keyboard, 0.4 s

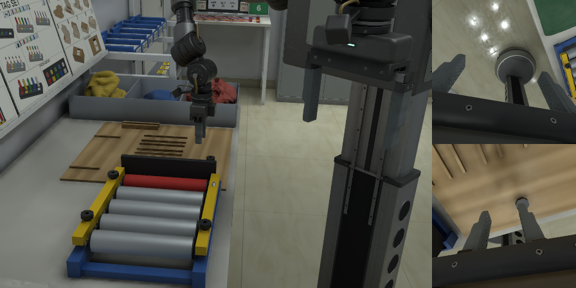R -30 583 1421, 0 100 0, 19 0 98, 42. L 178 219 590, 0 100 0, -68 0 73, 110. Base. Camera 691, 1 39 92, 100 -3 0

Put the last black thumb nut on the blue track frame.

R> d28 f34 w24 q7
